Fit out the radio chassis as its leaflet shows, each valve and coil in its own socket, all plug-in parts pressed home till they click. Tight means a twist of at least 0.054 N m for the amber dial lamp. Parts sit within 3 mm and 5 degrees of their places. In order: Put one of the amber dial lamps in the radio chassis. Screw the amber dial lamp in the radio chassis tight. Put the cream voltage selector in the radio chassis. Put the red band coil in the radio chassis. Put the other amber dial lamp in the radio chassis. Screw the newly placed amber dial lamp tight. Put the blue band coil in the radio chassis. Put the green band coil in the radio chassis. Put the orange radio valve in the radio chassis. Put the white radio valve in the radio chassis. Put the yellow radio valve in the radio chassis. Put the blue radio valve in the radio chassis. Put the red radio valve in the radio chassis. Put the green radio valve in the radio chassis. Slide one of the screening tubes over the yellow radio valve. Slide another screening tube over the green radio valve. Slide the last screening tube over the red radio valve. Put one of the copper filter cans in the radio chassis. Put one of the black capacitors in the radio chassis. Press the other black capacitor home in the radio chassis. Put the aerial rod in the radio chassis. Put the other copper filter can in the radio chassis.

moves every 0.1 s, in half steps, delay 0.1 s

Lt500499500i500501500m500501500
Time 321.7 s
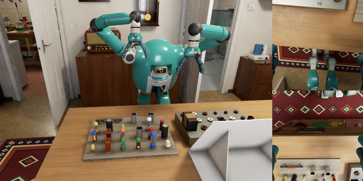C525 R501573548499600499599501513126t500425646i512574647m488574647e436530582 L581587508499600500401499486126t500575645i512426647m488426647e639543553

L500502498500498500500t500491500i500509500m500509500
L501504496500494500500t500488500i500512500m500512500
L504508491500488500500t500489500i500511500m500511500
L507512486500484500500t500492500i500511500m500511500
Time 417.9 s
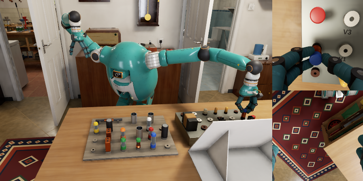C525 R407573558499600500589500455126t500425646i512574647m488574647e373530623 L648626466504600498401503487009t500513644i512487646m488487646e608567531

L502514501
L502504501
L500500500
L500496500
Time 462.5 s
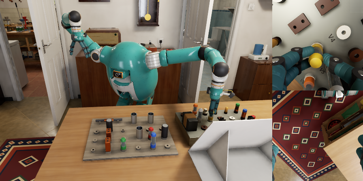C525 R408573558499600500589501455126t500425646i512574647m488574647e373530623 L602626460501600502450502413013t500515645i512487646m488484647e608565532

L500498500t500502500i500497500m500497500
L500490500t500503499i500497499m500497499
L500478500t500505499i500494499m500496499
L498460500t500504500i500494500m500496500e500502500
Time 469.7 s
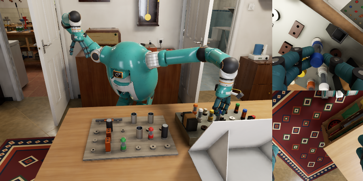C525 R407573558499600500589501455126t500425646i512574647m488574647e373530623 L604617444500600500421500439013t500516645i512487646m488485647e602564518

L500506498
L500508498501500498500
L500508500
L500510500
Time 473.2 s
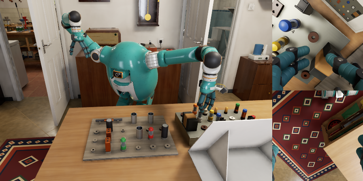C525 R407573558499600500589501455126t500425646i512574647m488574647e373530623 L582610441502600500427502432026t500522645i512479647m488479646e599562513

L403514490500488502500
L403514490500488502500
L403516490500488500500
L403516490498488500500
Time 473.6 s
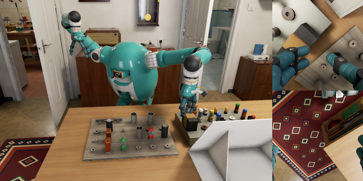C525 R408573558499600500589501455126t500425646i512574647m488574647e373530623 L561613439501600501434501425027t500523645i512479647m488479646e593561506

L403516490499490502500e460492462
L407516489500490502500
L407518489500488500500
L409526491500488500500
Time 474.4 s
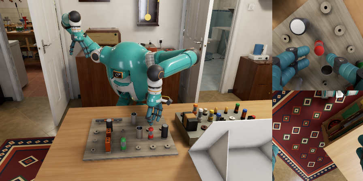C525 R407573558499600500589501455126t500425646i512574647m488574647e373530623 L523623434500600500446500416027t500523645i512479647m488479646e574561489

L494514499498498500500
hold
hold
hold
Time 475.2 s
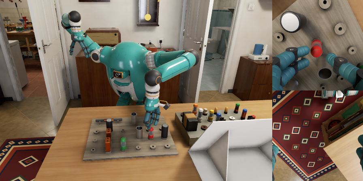C525 R407573558499600500589501455126t500425646i512574647m488574647e373530623 L522629434500600500447500415027t500523645i512479647m488479646e573562488

L500534500
L500526500
L500514500
hold
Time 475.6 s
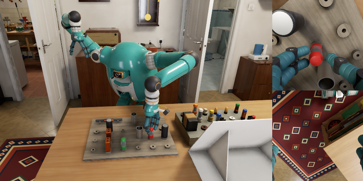C525 R407573558499600500589501455126t500425646i512574647m488574647e373530623 L522635434500600500447500415027t500523645i512479647m488479646e573564487

hold
L500500500t500497500i500505500m500503500
L500502500t500496500m500504500
Li500505500
Lt500496501i500506500m500504501
Lt500496501i500505500m500504501
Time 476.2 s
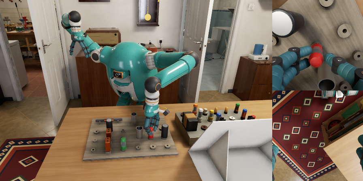C525 R408573558499600500589501455126t500425646i512574647m488574647e373530623 L522636434500600500447500415020t500519645i512483647m488482646e573565487

Lt500495500i500506500m500505500
L500490500t500495498i500504498m500504498
L500478500t500486493i500511495m500510495
L502460500t500477488i500518491m500517492
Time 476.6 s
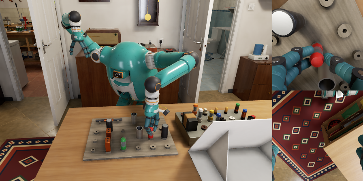C525 R408573558499600500589501455126t500425646i512574647m488574647e373530623 L522635434500600500447500415015t500518646i512486648m488484647e573564487

L504442499t500475487i500519491m500519492e502478508
L511420502i500519491
L520406506m500519492
L537408510502500500500t500480490i500517492m500517493
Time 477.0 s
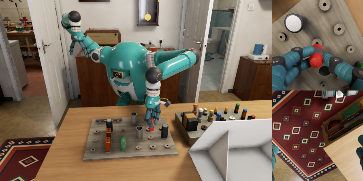C525 R407573558499600500589501455126t500425646i512574647m488574647e373530623 L523622434500600499447499415012t500515645i512487646m488485646e574560489

L555418514t500478489i500518492m500518492
L572436518t500477489i500519492m500519492
L588458522
L594480525500498500500
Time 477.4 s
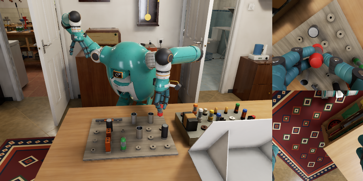C525 R407573558499600500589501455126t500425646i512574647m488574647e373530623 L535604438500600500448500415012t500515645i512487646m488485646e580557495

L599494526t500483492i500515494m500515494
L599502526t500484493i500514494m500514495
L601506525
L601508525
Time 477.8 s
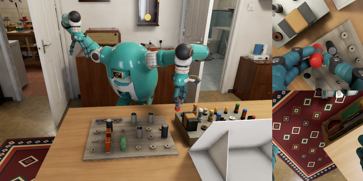C525 R408573558499600500589501455126t500425646i512574647m488574647e373530623 L556602443499600500448499414012t500515645i512487646m488485646e593560506

L599508526
L598506524
L598506524e529518543
L601506525
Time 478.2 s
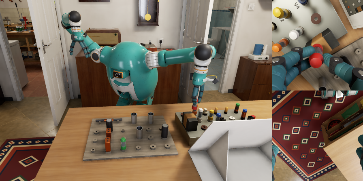C525 R408573558499600500589501455126t500425646i512574647m488574647e373530623 L578604449500600500448500414012t500515645i512487646m488485646e601562517

L601508525500498500500
L599508526
L599508526
L599510526
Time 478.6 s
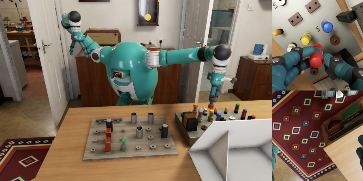C525 R408573558499600500589501455126t500425646i512574647m488574647e373530623 L600605455499600500449500414012t500515645i512487646m488485646e606566526

L598516524
L596528523
L588538522
L566548519t500482492i500516494m500516494
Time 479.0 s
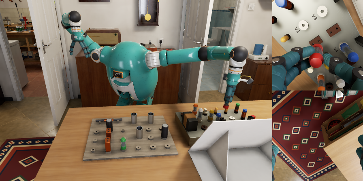C525 R407573558499600500589501455126t500425646i512574647m488574647e373530623 L622609461499600500449500414012t500515645i512487646m488485646e608566532

L544552512500498498500t500479490i500517492m500518492
L524544505t500477489i500519491m500520492
L509530502
L502516500t500480490i500517492m500517492
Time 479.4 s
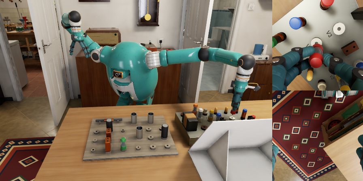C525 R408573558499600500589501455126t500425646i512574647m488574647e373530623 L633619464500600500450500414012t500515645i512487646m488485646e609567533

L500506500t500484493i500513494m500514494
hold
hold
L500504498502500500500
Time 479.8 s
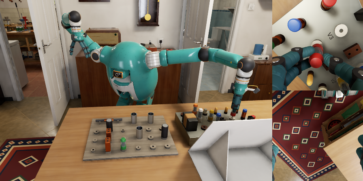C525 R408573558499600500589501455126t500425646i512574647m488574647e373530623 L633622464500600500450500414012t500515645i512487646m488485646e609567534

L500512498
L500516500501500498500
L500514502
L500508500500500500500
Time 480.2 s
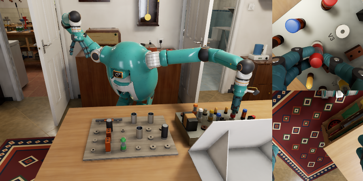C525 R408573558499600500589501455126t500425646i512574647m488574647e373530623 L633624464501600501450502414012t500515645i512487646m488485646e609567533

hold
hold
hold
L500510500
L500520500e502510500
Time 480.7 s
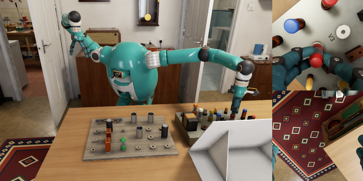C525 R407573558499600500589501455126t500425646i512574647m488574647e373530623 L633625464501600501450502414012t500515645i512487646m488485646e609567533

L500524500
L502532501t500482492i500515494m500516494
L502532501t500479490i500517494m500517494
L502526501t500477489i500519493m500519493
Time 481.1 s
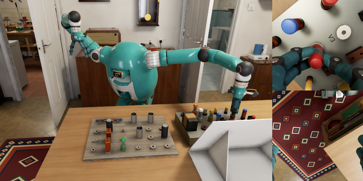C525 R407573559499600500589500455126t500425646i512574647m488574647e373530623 L633627464501600500450501414012t500515644i512487645m488485645e609568533

L502514501
L502500501
L500496500
L500492500
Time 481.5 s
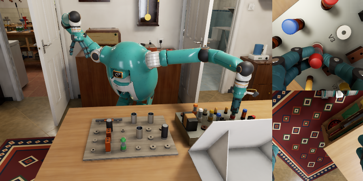C525 R407573558499600500589501455126t500425646i512574647m488574647e373530623 L633626464501600501450502414012t500515644i512487646m488485646e609568533

L500492500
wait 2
L500496500t500488495i500510496m500510496
L500498500t500500499i500501500m500501500
Lt500502500i500499500m500499500
L500496500t500502500i500497500m500497500
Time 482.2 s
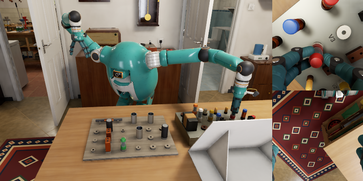C525 R408573558499600500589501455126t500425646i512574647m488574647e373530623 L633626464501600501450501414014t500517645i512487647m488484647e609568533

L500488500t500503500i500496500m500496500
L498476500t500504500i500493500m500496500
L498458500t500504500m500496500
L493444497m500498500e497496495
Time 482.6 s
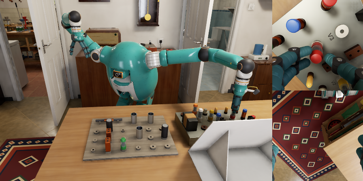C525 R408573558499600500589501455126t500425646i512574647m488574647e373530623 L633622464501600501450501414023t500521645i512481647m488480647e609567533

L462446486500502500500
L426456474
L406474469502504500500
L400492466
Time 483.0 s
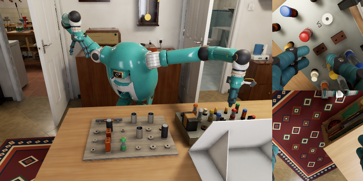C525 R408573558499600500589501455126t500425646i512574647m488574647e373530623 L622611460501600501449501414027t500522645i512479647m488478647e608566531

L397504465500502502500
L397508465500504502500
L398508467e485500462
L398508467498502500500e482500459
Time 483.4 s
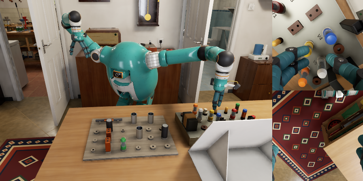C525 R408573558499600500589501455126t500425646i512574647m488574647e373530623 L599612452501600502446502416027t500522645i512479647m488478647e605564525

L397508465498504500500
L397510465500504502500
L397508465500504502500
L398508467
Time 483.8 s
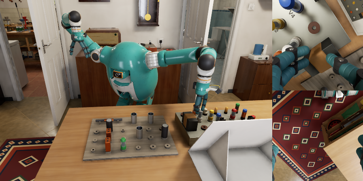C525 R408573558499600500589501455126t500425646i512574647m488574647e373530623 L577613444501600501444501417027t500522645i512479647m488478647e600563515

L398508467498502500500
L397508465498504500500
L397508465
L400510466500502502500e440490444
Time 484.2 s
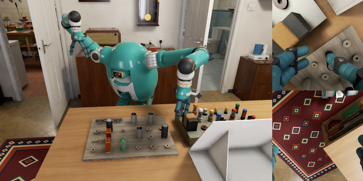C525 R408573558499600500589501455126t500425646i512574647m488574647e373530623 L554615436501600501442501418027t500522645i512479647m488478647e590561502

L400510466500504502500
L397506465498504500500
L397508465
L397510465498502500500
